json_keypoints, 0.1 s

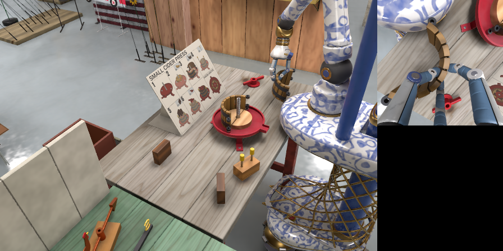R 326 -58 131, -11 32 -94, 93 37 2, 22, tips 0 -8 147, 21 12 147, -22 13 148. Base. Camera -268 1154 914, 55 -55 -62, -75 -66 -8
{"arm": {"points": [339.6, -96.4, 244.2, 306.9, -65.8, 130.9, 346.0, -50.0, 131.7], "thumb": [0.0, -7.9, 146.9], "index": [20.8, 12.2, 147.0], "middle": [-21.9, 13.0, 148.3]}, "base": [0.0, 0.0, 0.000]}

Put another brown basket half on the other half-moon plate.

{"arm": {"points": [344.1, -67.7, 262.7, 321.0, -42.2, 146.9, 343.8, -27.4, 148.9], "thumb": [0.0, 12.9, 135.1], "index": [14.0, -6.8, 140.1], "middle": [-12.9, -7.3, 140.1]}}
